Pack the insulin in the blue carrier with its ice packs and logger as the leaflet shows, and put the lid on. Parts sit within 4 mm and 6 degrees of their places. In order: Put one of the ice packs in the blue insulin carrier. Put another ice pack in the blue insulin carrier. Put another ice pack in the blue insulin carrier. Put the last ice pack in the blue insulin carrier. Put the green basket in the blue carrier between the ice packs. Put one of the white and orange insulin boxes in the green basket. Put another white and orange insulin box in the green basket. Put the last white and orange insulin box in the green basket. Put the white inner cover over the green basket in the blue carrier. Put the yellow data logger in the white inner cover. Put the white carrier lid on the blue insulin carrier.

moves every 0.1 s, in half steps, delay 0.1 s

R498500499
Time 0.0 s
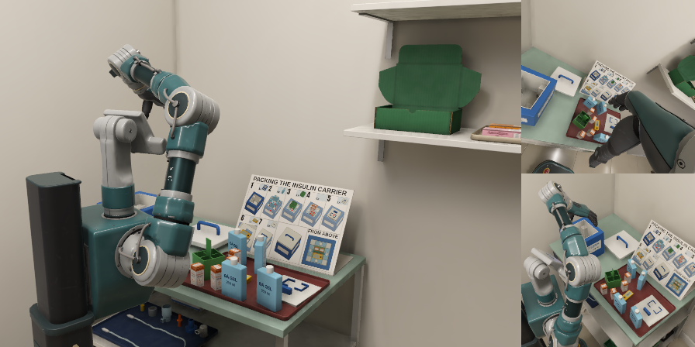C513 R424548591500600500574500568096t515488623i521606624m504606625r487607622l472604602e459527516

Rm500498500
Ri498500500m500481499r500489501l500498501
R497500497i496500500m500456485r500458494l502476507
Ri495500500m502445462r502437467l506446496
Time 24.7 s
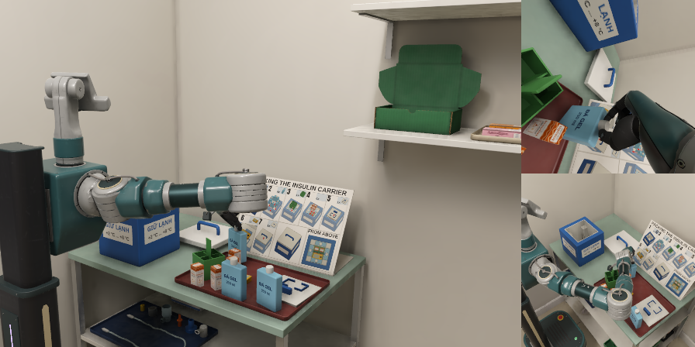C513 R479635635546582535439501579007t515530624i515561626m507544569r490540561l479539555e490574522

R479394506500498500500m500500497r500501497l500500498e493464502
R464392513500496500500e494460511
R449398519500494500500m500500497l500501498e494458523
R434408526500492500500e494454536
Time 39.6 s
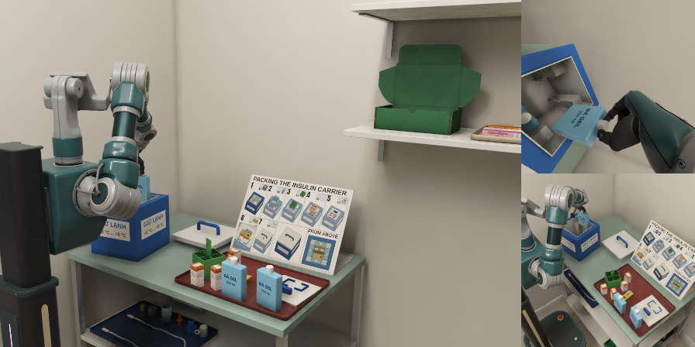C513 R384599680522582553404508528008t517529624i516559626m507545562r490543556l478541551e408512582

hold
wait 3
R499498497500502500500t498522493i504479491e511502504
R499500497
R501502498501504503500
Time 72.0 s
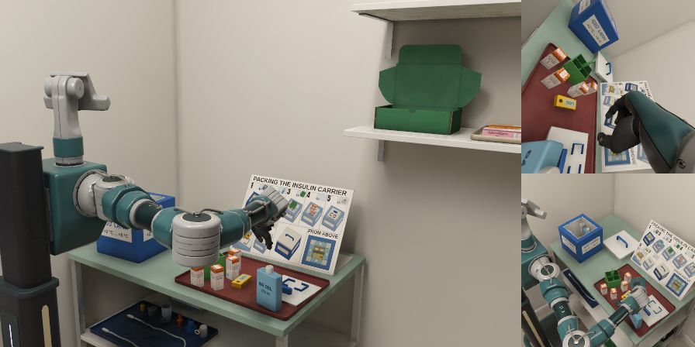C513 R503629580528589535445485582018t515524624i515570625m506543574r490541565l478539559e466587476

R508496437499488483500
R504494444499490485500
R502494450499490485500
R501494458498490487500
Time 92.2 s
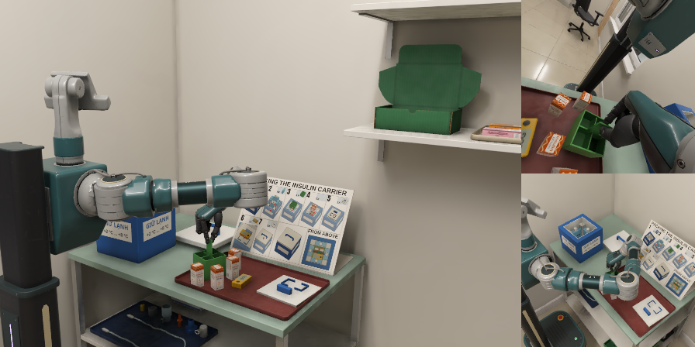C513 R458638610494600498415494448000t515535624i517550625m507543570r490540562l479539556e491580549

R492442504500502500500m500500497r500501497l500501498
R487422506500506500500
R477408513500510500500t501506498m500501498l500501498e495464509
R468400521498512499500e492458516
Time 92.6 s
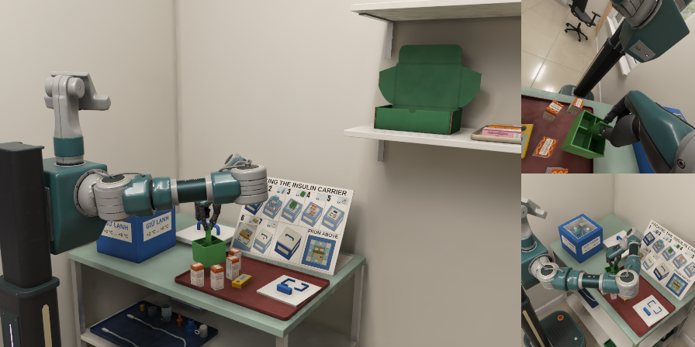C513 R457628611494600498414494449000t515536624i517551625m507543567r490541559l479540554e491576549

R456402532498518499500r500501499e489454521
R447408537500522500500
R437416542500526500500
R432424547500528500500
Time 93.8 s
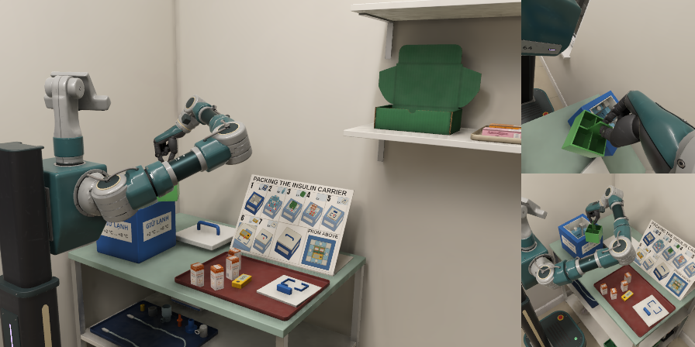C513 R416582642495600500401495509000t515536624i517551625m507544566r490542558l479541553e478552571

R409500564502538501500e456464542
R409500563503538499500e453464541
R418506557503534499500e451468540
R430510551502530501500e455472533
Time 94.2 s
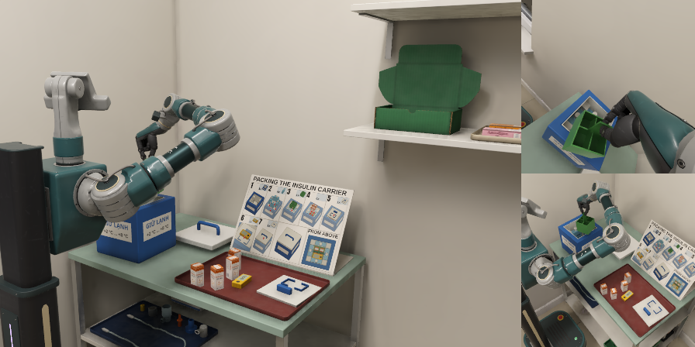C513 R397582655495600502406495535000t515536624i517551625m507544566r490542558l479541553e469545580

R447518539502524501500
R459524528503518499500
R470522520503512499500
R479516512502508501500
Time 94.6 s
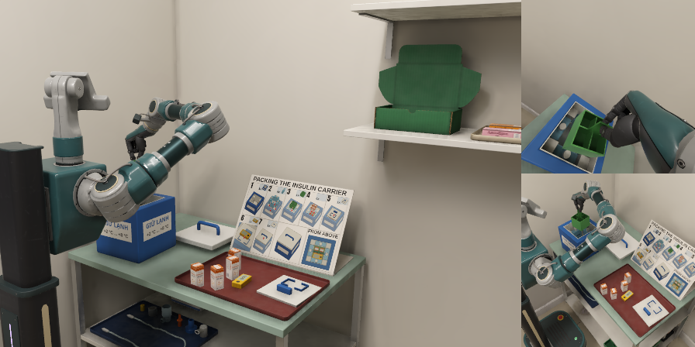C513 R387586663496600503413495549000t515536624i517551625m507544566r490542558l479541553e461540586

R487510506502506501500
R492506504
R495502503
hold
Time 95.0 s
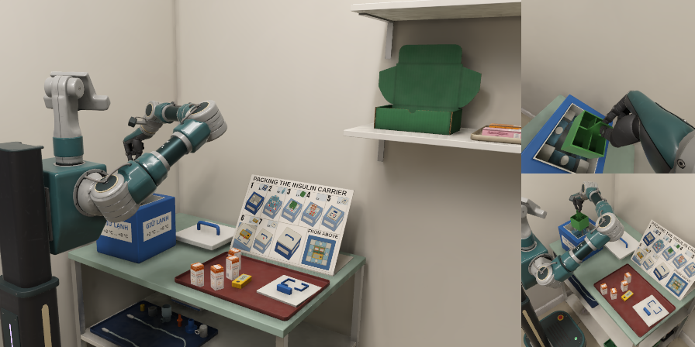C513 R385587664495600504415494552000t515536624i517551625m507544566r490542558l479541553e459540588

hold
hold
hold
R497518497500506500500
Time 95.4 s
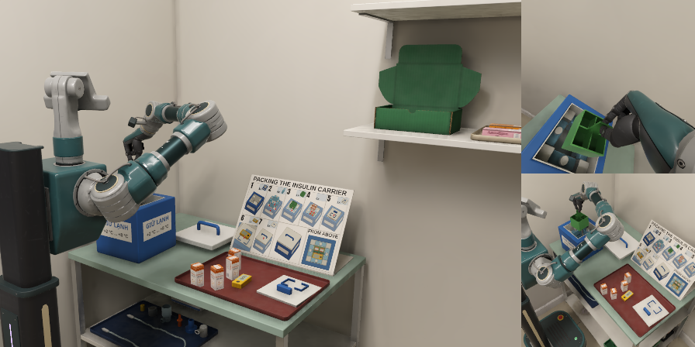C513 R385588664495600504415494552000t515536624i517551625m507544566r490542558l479541553e459540588

R499536497499510502500e506502496
R499552497501512504500e508504496
R499560497501512504500e507508498
R497566497501508503500e506514506
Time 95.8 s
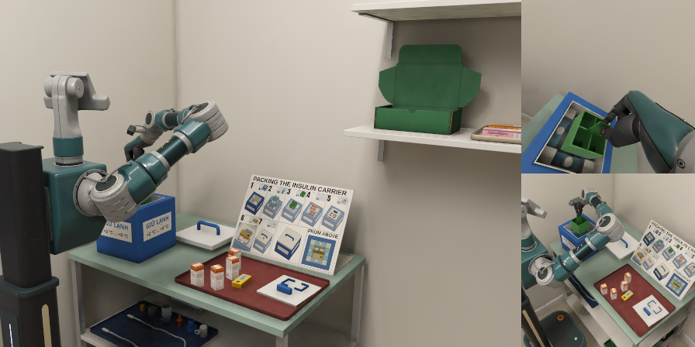C513 R385596664493600504419492558000t515536624i517551625m507544566r490542558l479541553e460540587

R496566499t502505499m500500499e504520512
R496562499
R496556499
R499546497
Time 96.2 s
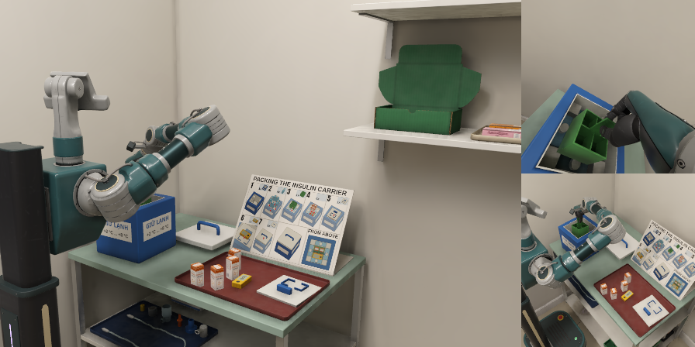C513 R385608664493600505420491560000t516537624i517552626m507544565r490542558l479541553e461543589

R499532497
R500532494t499505499
R499522497
R498520493498500499500
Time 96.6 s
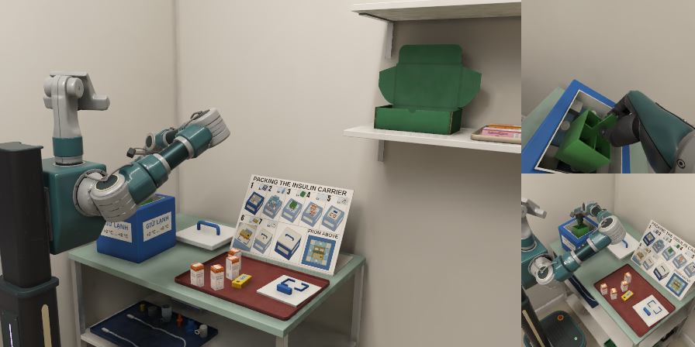C513 R384612665493600505420491560000t516535625i517553626m506545564r490542558l479541553e461545590

hold
R501518492
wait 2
R499506496
R499496497500496500500
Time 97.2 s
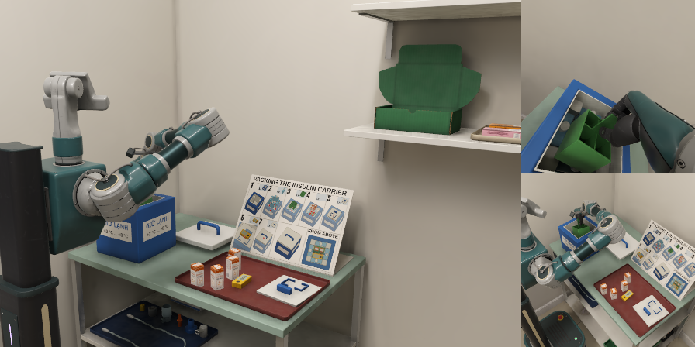C513 R384613665493600505421492560000t516535625i517553626m506545564r490542558l479541553e461545591

R499488497500494500500e502504501
R499480497500494500500
R497474497500492500500
R497472497500490500500
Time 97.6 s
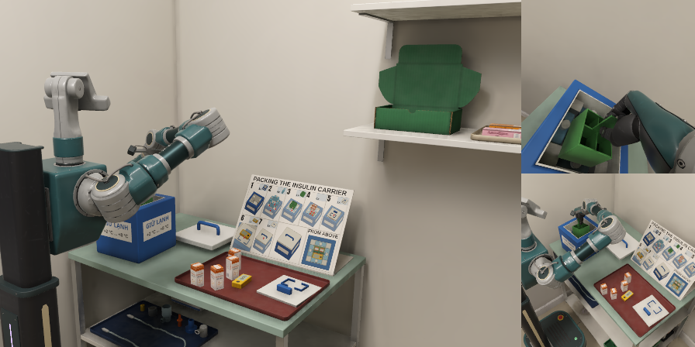C513 R385611665494600504419493558000t515535625i517551625m507544565r490542558l479541553e461545590

R499474497500492500500
R499478497500494500500t502506498
R497484497500496500500
R496492499499498497500
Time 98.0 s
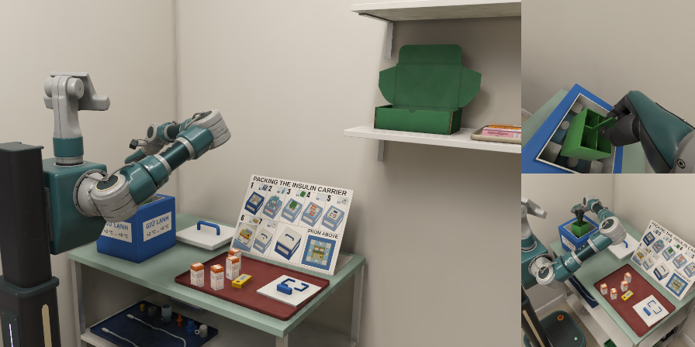C513 R385605664494600503416493553000t515536625i517551625m507544565r490542558l479541553e462546590

R498496499
hold
hold
hold
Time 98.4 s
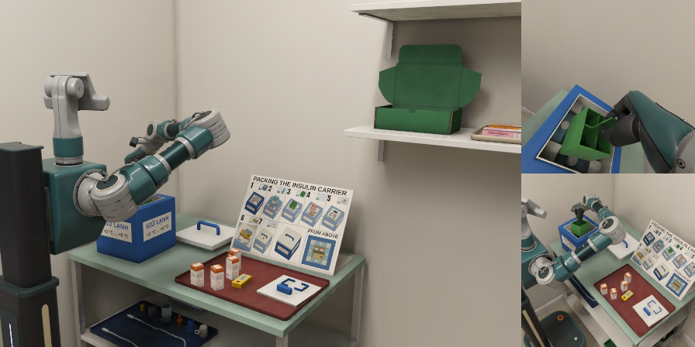C513 R385604664495600503415494552000t515536624i517551625m507544565r490542558l479541553e461546590

hold
R496500499504502501500
R495500496508504503500
R495500496513508504500
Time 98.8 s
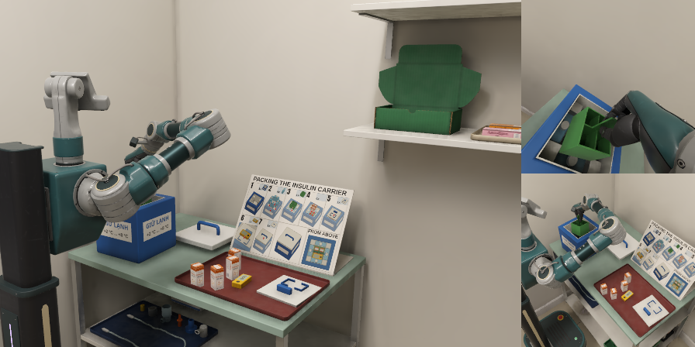C513 R385604664494600503415493553000t515536624i517551625m507544565r490542558l479541553e462546590

R495502496518510504500
R495504496520512504500e497466476
R496502494520514504500
R496500494518512502500
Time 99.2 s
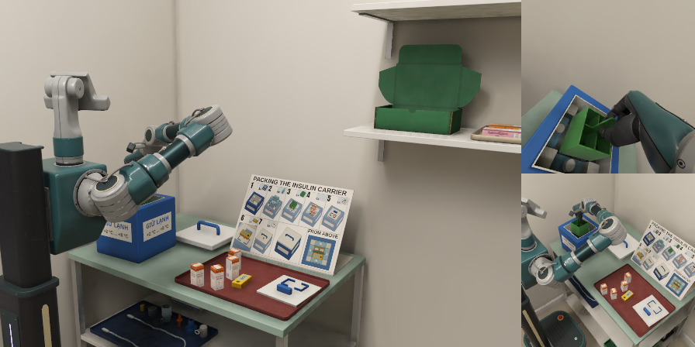C513 R385605664492599515419485557000t515536624i517551625m507544565r490542558l479541553e462541586

R495500496514508503500
hold
R498502499502502501500
hold
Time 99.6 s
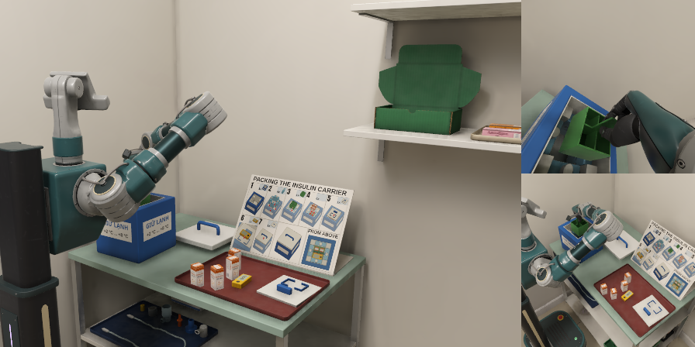C513 R384605664491596525424477560000t515536624i517551625m507544565r490542558l479541553e459534582

hold
hold
hold
R498502499501500498500
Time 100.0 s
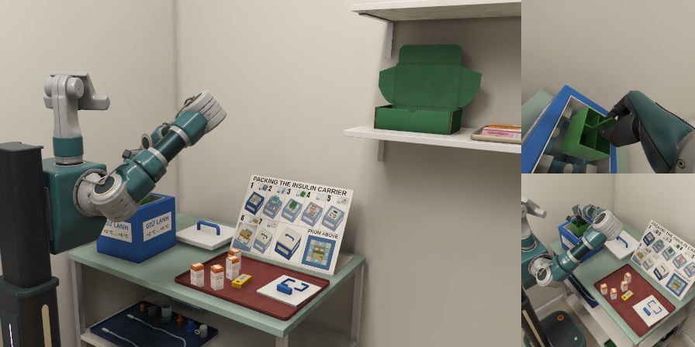C513 R384605664491596525424477561000t515536624i517551625m507544565r490542558l479541553e459533581

R498502499501498496500
R496504499
R496508501501498498500
R496512499
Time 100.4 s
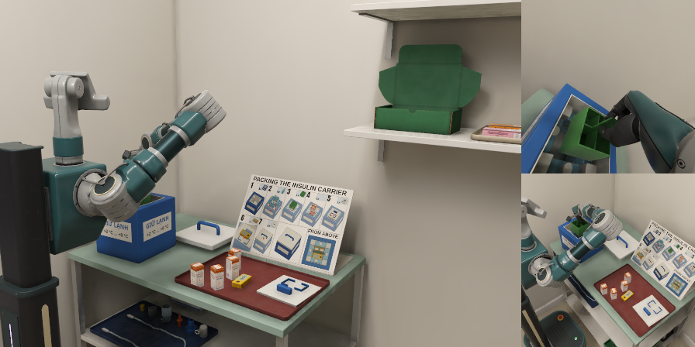C513 R384606664493596526423478560000t515536624i517551625m507544565r490542558l479541553e458533582

R498514499
R496516499
R496522499
R496532499
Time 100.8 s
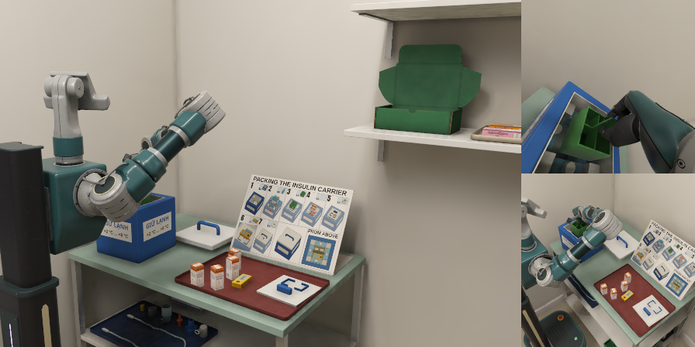C513 R384609664493596526423478559000t515536624i517551625m507544565r490542558l479541553e458533583

R498542499
R498550499
R498554499
R496550499
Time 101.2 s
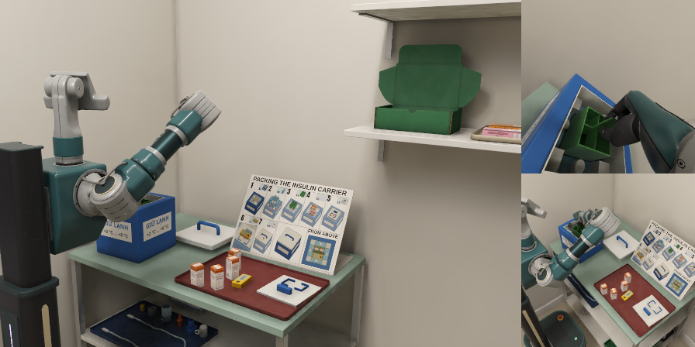C513 R384618664493596526423478559000t515536624i517551625m507544565r490542558l479541553e454533586

R496544499
R496532499
R496520499
R498508499
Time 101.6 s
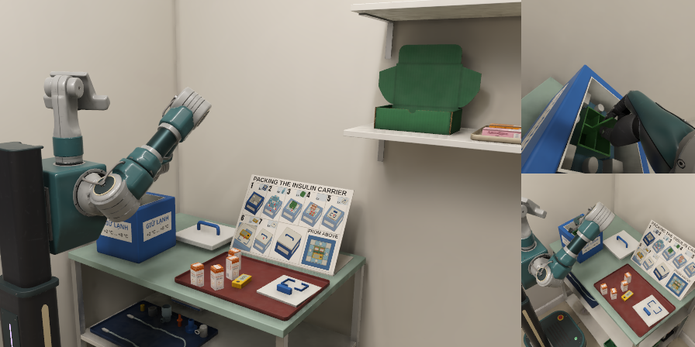C513 R384627664492596526423478559000t515536624i517551625m507544565r490542558l479541553e447531591

hold
hold
hold
hold
R496512499
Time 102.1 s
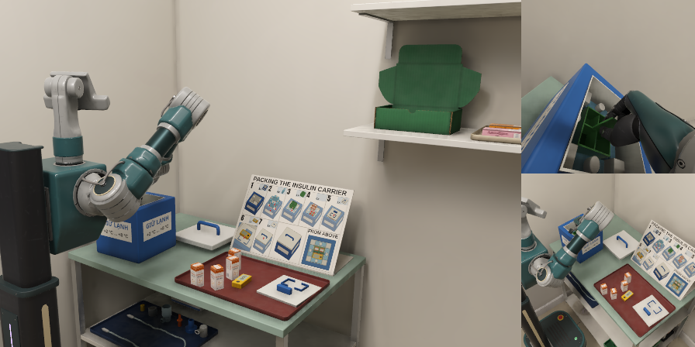C513 R384627664493596526423478559000t515536624i517551625m507544565r490542558l479541553e446531591

R496526499e495514515
R496534499500498500500e491516520
R498536499t502507498i500495498e491518520
R496536499e493520521
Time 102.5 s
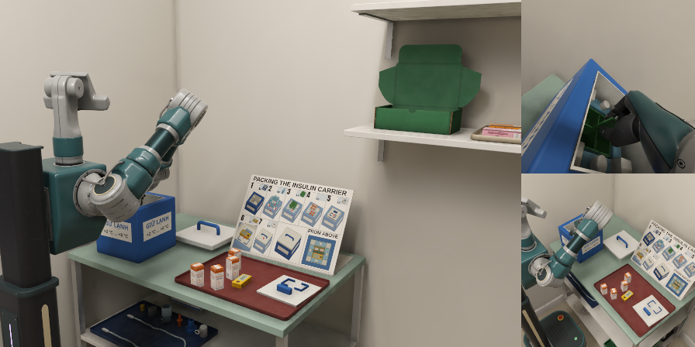C513 R384632664492596526422478559000t515536624i517551625m507544565r490542558l479541553e444533594

R496534499e500522519
R499526497501500498500e501520515
R499520497
R496510499
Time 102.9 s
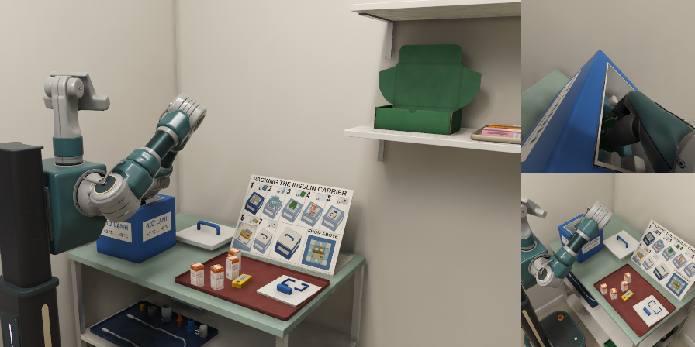C513 R384639664493596526422478559000t516536624i517551625m507544565r490542558l479541553e443536597

R496504499
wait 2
Rt501503499i500497499
Rt500499500i500499500
Ri500501500
Rt500498500i500502500
Rt500498500i500503500
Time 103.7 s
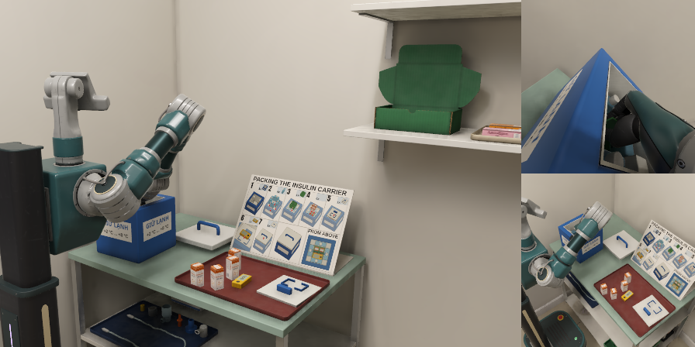C513 R384640664493596526422478559000t515534625i517552625m507544565r490542558l479541553e443537598

Rt500497500i499503500
Rt500493500i498511500m500499503r500500502l500499502
Rt500488500i499516500m500498505r500499505l500499504
Rt500486500i499519500m500498507r500500504
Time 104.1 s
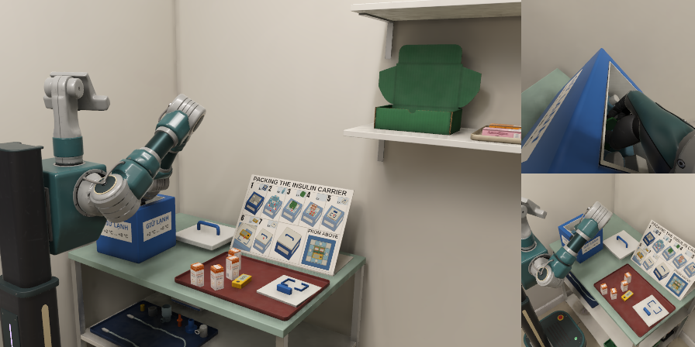C513 R384640664493596526422478559007t515529625i516559625m507544565r490542559l479541554e443537598

Rt500491500m499501510r500500503l500500503
Rt500496500m499502510r500500502l500500502
hold
Rm500502508r500500502l500500501
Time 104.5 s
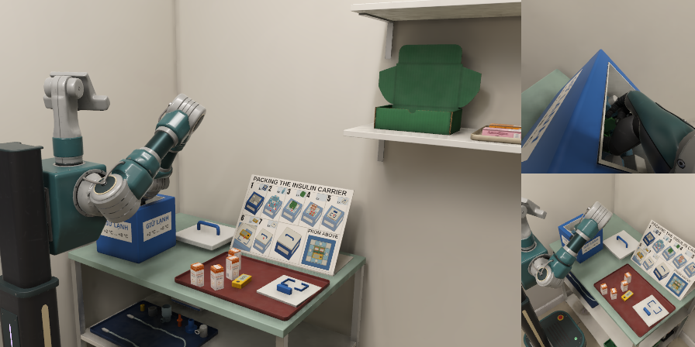C513 R384639664493596527422478559025t515519625i515575625m506543571r490541564l478540558e443536598

Rm500502509r500500502
R496498499l500499501
R496480499m500503509r500499501
R496454501
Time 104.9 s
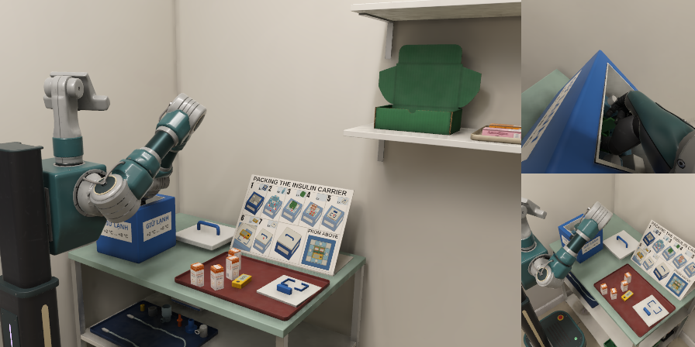C513 R384638664493596526422478559025t515519625i515575625m506543577r490541566l478540559e443536597

R498424499m500501500l501500501
R502404494m500499495
R507396492m500498494
R523412482498502499500m500498496e563500443
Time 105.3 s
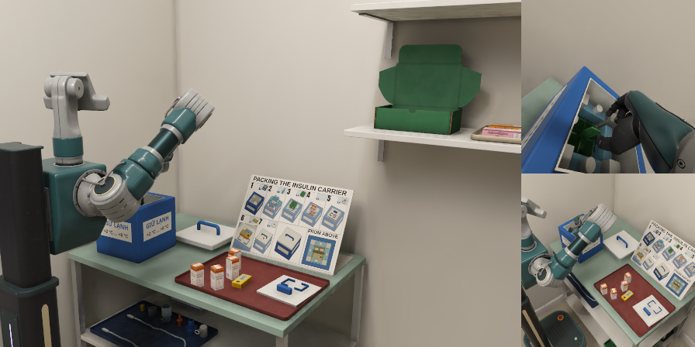C513 R385622663493596526422478559026t515519625i515575625m506545578r490540566l479539560e450532590

R544440468496504499500m500499498e563504437
R562470453495504496500e563508431
R574492443495504496500e563514426
R578506437493504496500
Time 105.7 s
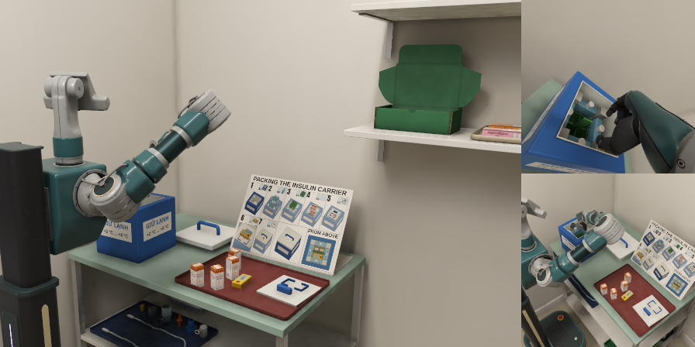C513 R395611656495597524423481561026t515519625i515575625m506543575r490540566l479539560e462532576

R576512437493506496500
R574520436493506496500
R571526433495506496500
R568534430493504496500
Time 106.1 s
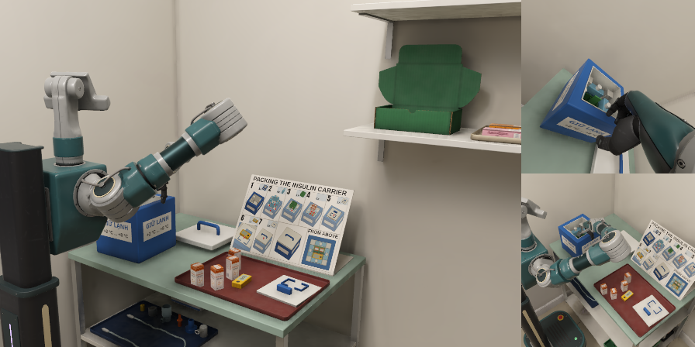C513 R410613644498598521425485564026t515519625i515575625m506543575r490540566l479539560e474536559

R564536429493504496500e554568415
R560540427493504496500e558592410
R561542425493506496500e550604401
R558542422493506496500e535606396
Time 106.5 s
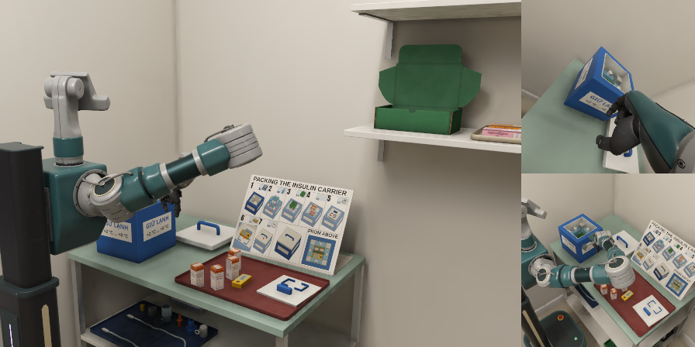C513 R426622627501599516427490568026t515519625i515575625m506543575r490540566l479539560e484550541

R556542420493506496500e517602392
R555544417493506496500e502590387
R551544416495504496500e486582386
R549542417495504496500
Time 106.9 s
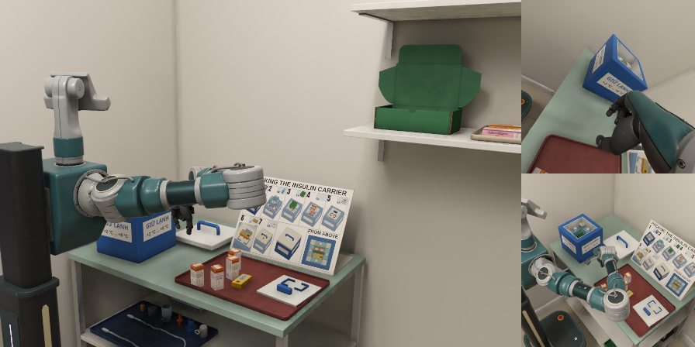C513 R438631610504599512430494571026t515519625i515575625m506543575r490540566l479539560e489570518

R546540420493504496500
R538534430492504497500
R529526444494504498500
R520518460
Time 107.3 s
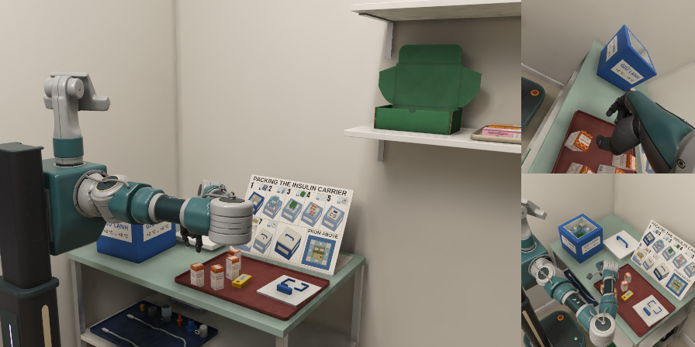C513 R448639594506599509432498573026t515519625i515575625m506543575r490540566l479539560e482584497

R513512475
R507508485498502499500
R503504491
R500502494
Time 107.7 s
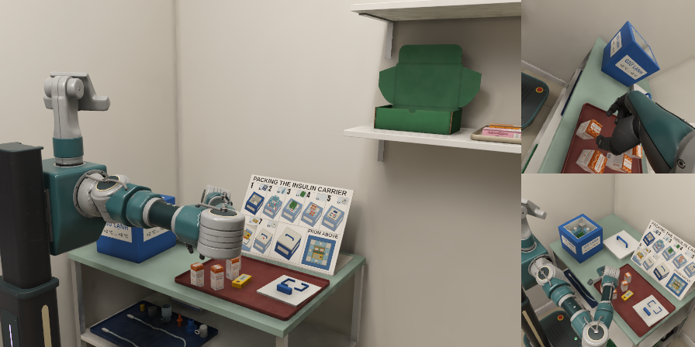C513 R451641589507599507433499574026t515519625i515575625m506543575r490540566l479539560e477588490

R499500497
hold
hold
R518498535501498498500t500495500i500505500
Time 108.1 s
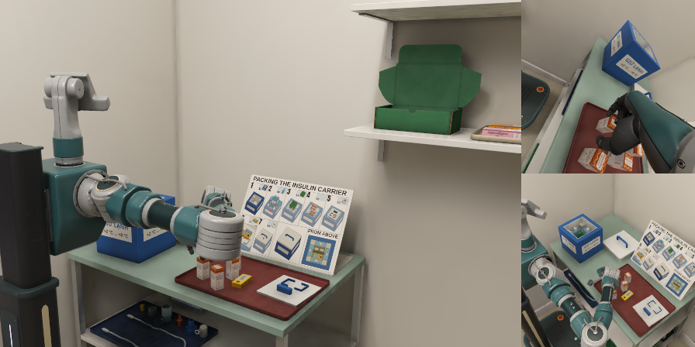C513 R451642588507599507433499574026t515519625i515575625m506543575r490540566l479539560e477589489

R533498566501496498500t500493500i500506500
R524500561498494499500t500494500
R504500531500494500500
R488498504i500501500
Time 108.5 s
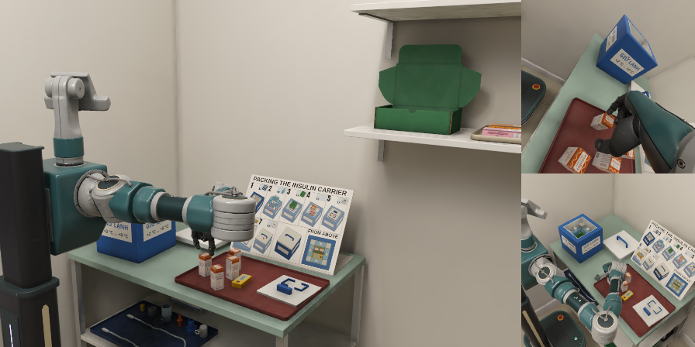C513 R456642599507600507431500572035t515512625i515581625m506543575r490540566l479539560e483583499

R482496490
R483498488501498498500
R486500491
hold
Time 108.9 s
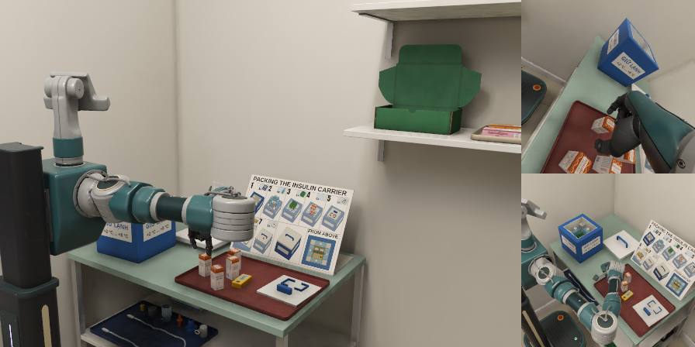C513 R454641597508599508430500571035t515512625i515581625m506543575r490540566l479539560e483583499

hold
hold
R499498516
R501498534
R502498543500498500500
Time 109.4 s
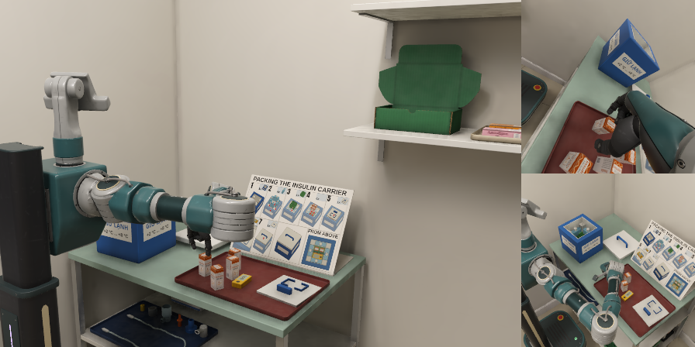C513 R453641597508599508430500571036t515512625i515581625m506543575r490540566l479539560e484582500

R502498543
R502498532
R501498523
R498498512
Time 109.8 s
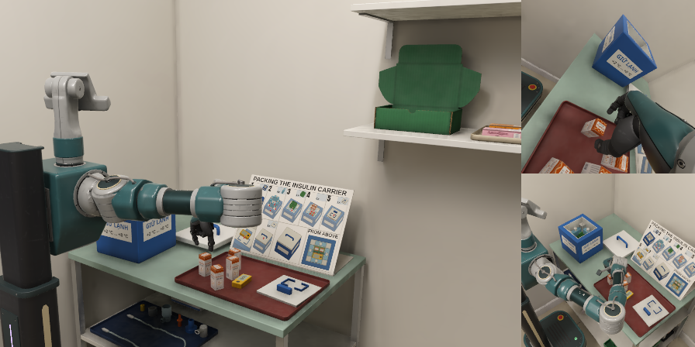C513 R454641607507599508429500570036t515512625i515581625m506543575r490540566l479539560e487578510

R497498508500498500500
hold
hold
hold
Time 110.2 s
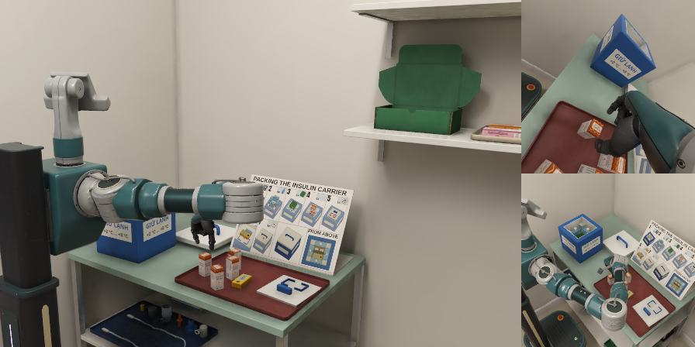C513 R454641609507599508428500570036t515512625i515581625m506543575r490540566l479539560e488578512

R499510502t500503500i500497500e501496504
R501524504t500505500i500495500
R501532504502502501500i500495500
R499536502t500505500i500495500
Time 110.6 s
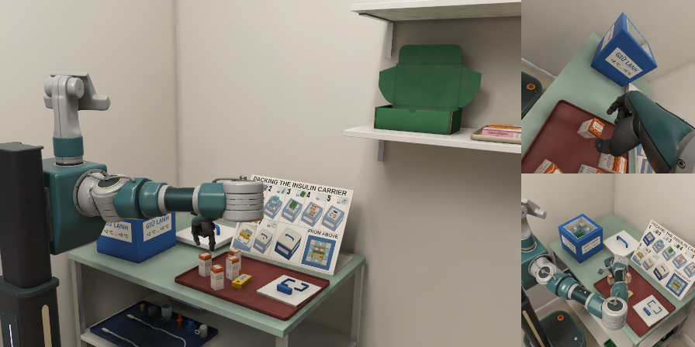C513 R455643609507599508428500570032t515514625i515579625m506543575r490540566l479539560e488577514

R498532499t500504500i500495500e501516503
R498524499t500504500i500495500
R496512499t500504500i500495500
Rt500505500i500495500
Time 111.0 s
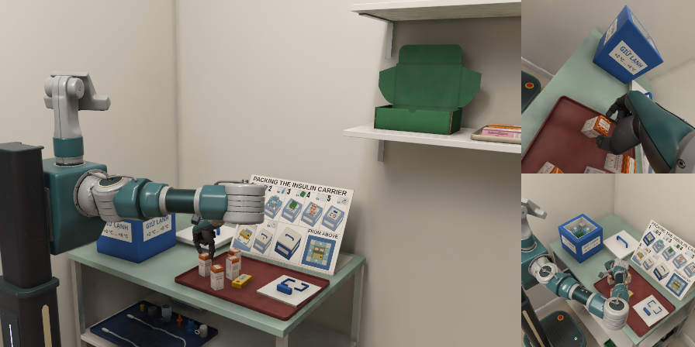C513 R455650609507599508429499570024t515519625i515573625m506543575r490540566l479539560e489579514

Rt500505500i500495500
Rt500505500i500495500
R498500499t500505500i500495500
Rt500501500i500499500
